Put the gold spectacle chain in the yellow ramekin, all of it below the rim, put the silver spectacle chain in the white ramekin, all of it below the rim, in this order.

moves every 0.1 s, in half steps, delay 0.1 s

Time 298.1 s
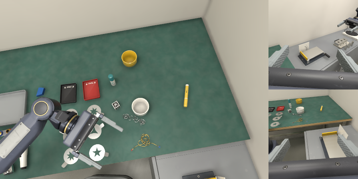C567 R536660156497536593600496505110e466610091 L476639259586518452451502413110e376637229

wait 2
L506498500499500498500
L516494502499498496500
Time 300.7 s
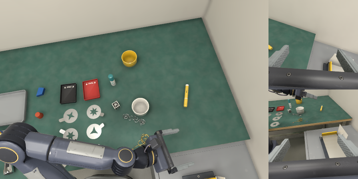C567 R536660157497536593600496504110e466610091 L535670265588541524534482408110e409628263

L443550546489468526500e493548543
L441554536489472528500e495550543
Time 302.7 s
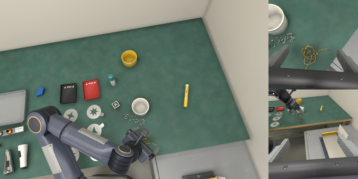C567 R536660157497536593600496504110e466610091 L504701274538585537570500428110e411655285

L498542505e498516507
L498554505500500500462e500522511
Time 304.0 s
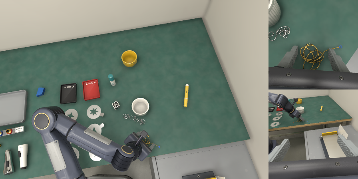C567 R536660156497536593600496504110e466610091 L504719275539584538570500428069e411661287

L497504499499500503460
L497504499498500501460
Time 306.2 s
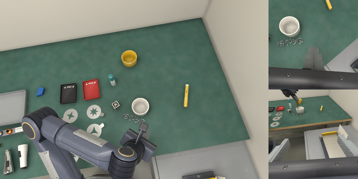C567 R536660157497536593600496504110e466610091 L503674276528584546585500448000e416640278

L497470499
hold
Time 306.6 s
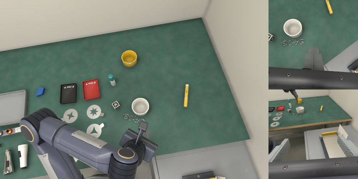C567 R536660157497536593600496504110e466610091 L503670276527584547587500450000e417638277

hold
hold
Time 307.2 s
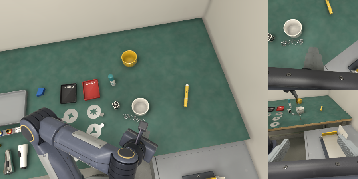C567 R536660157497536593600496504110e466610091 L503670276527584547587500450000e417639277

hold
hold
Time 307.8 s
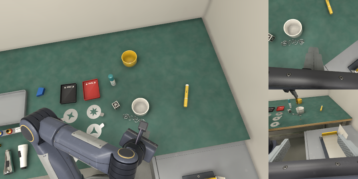C567 R536660157497536593600496504110e466610091 L503670276527584547587500450000e417639277

hold
hold
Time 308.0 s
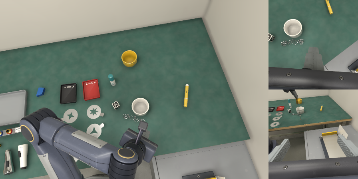C567 R536660157497536593600496504110e466610091 L503670276527584547587500450000e417639277

hold
hold
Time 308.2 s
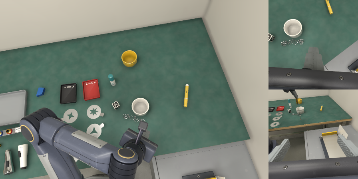C567 R536660157497536593600496504110e466610091 L503670276527584547587500450000e417639277

hold
hold
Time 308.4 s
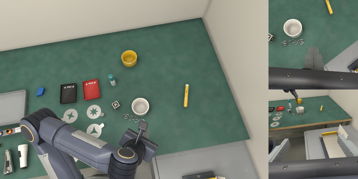C567 R536660157497536593600496504110e466610091 L503670276527584547587500450000e417639277

hold
hold
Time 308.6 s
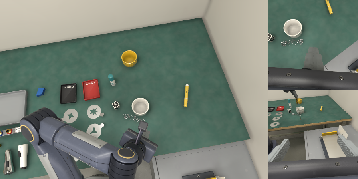C567 R536660157497536593600496504110e466610091 L503670276527584547587500450000e417639277

hold
hold
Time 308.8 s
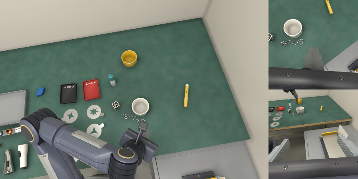C567 R536660157497536593600496504110e466610091 L503670276527584547587500450000e417639277

hold
hold
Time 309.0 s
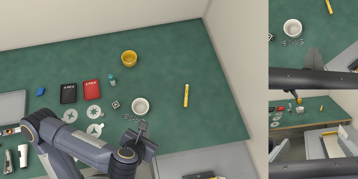C567 R536660157497536593600496504110e466610091 L503670276527584547587500450000e417639277

hold
hold
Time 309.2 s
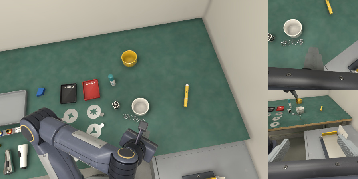C567 R536660157497536593600496504110e466610091 L503670276527584547587500450000e417639277

hold
hold
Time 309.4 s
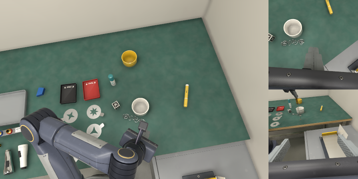C567 R536660157497536593600496504110e466610091 L503670276527584547587500450000e417639277

hold
hold
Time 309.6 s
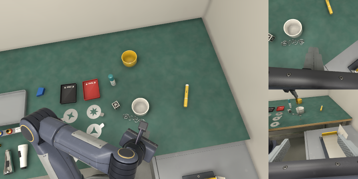C567 R536660157497536593600496504110e466610091 L503670276527584547587500450000e417639277

hold
hold
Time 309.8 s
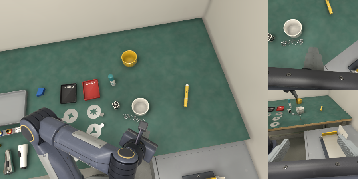C567 R536660157497536593600496504110e466610091 L503670276527584547587500450000e417639277

hold
hold
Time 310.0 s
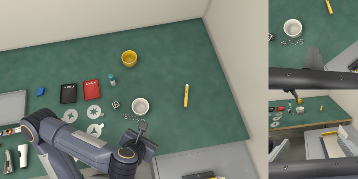C567 R536660157497536593600496504110e466610091 L503670276527584547587500450000e417639277

hold
hold
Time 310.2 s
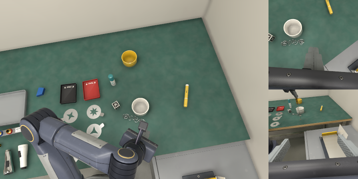C567 R536660157497536593600496504110e466610091 L503670276527584547587500450000e417639277

hold
hold
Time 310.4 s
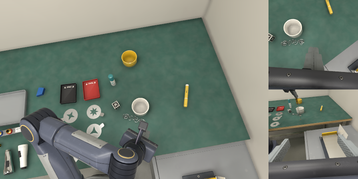C567 R536660157497536593600496504110e466610091 L503670276527584547587500450000e417639277

hold
L495488504
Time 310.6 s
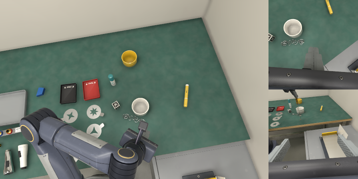C567 R536660157497536593600496504110e466610091 L503670276527584547587500450000e417639277

L494478513502500499500
L492468524
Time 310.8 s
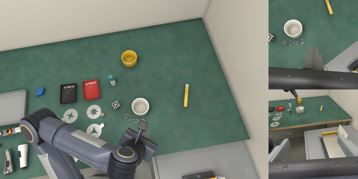C567 R536660157497536593600496504110e466610091 L503669276527584547587500450000e417639277

L491460533504498499500e486492491
L489452545503498497500e480486482
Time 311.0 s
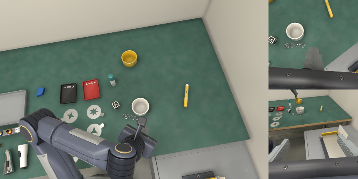C567 R536660157497536593600496504110e466610091 L502666279527583548587500450000e416639277

L486446559505498496500
L483446573507498497500
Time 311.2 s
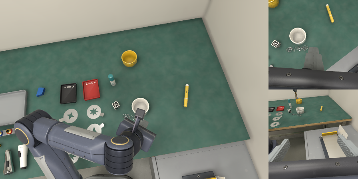C567 R536660156497536593600496504110e466610091 L501659286528582549587500451000e413637275

L481444584507496497500
L480454592507496497500e493510503
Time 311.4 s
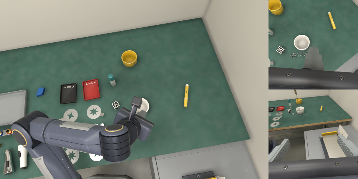C567 R536660157497536593600496504110e466610091 L500655293528581551587500451000e412637274

L479462600509496496500e492516507
L479474607509498495500e491518510
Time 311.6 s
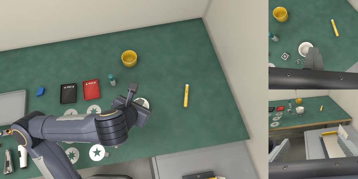C567 R536660156497536593600496504110e466610091 L498650303528580554588501452000e411638274

L478480609509496495500e491516510
L476490610511496496500e494518511
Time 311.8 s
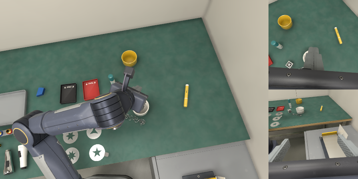C567 R536660157497536593600496504110e466610091 L496648315530578556588500453000e411640275

L478496609511496496500e498520511
L477500612510496494500e501522515
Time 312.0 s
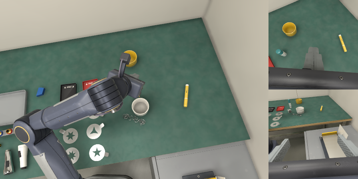C567 R536660157497536593600496504110e466610091 L493647326529575559589501455000e410641277

L479500611509496495500e507522519
L479502611509496496500
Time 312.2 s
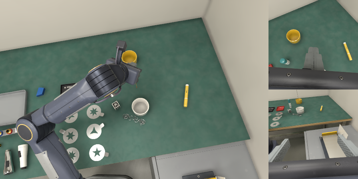C567 R536660157497536593600496504110e466610091 L491647338530573562590500456000e410644278

L479504611511496496500e519532527
L479504611510498494500e524536529
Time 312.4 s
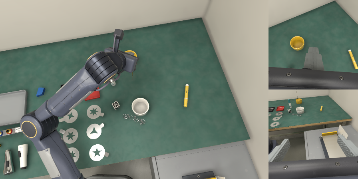C567 R536660157497536593600496504110e466610091 L489648350530571564590501457000e412646280

L478506609510498494500e528532528
L481504600509496496500
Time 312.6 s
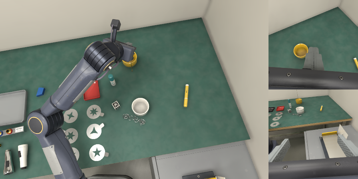C567 R536660157497536593600496504110e466610091 L487649363531568566591500458000e414649283

L484504586509496496500
L488502569
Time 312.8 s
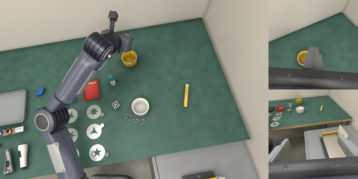C567 R536660157497536593600496504110e466610091 L485650375531566569591500459000e420652287

L486502559507498495500
L491500542
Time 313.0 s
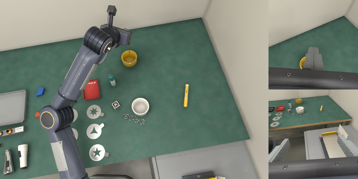C567 R536660157497536593600496504110e466610091 L484650380531565570591500460000e422653288

L494498530
L497496514
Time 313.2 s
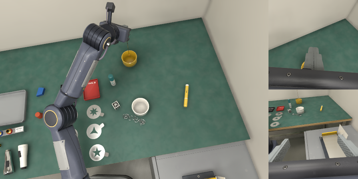C567 R536660157497536593600496504110e466610091 L483651384531563571592500460000e424654289

hold
L497496499502498499500
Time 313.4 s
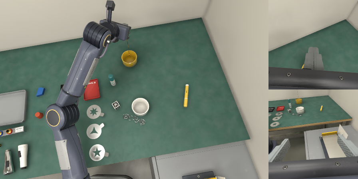C567 R536660157497536593600496504110e466610091 L483651386531563571592500460000e426654289

L499498498
L499498498502500499500
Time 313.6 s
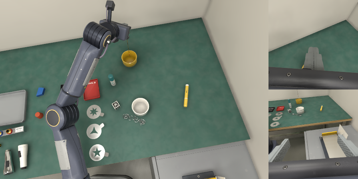C567 R536660157497536593600496504110e466610091 L483650386531563572592500461000e426654289

hold
hold
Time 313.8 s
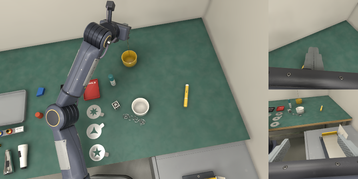C567 R536660157497536593600496504110e466610091 L483650386531562572592500460000e426655289

hold
hold
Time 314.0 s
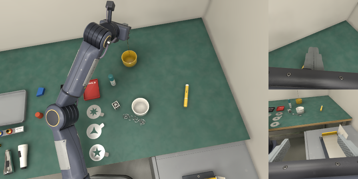C567 R536660157497536593600496504110e466610091 L483650386531562572592500460000e426655289

L499496496
L498496494
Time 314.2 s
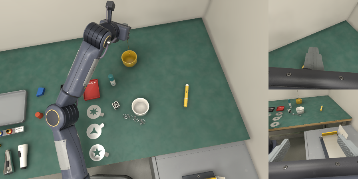C567 R536660157497536593600496504110e466610091 L483650386531562572592500460000e426655289

hold
hold
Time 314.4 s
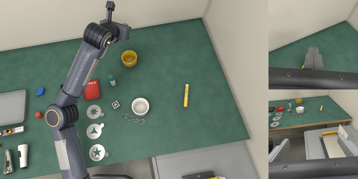C567 R536660157497536593600496504110e466610091 L483650385531562572592500460000e425655289

hold
hold
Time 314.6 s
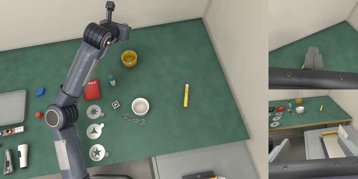C567 R536660157497536593600496504110e466610091 L483650385531562572592500460000e425655289

hold
hold
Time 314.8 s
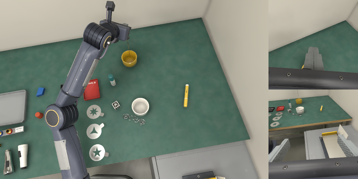C567 R536660157497536593600496504110e466610091 L483650386531562572592500460000e425655289

hold
hold
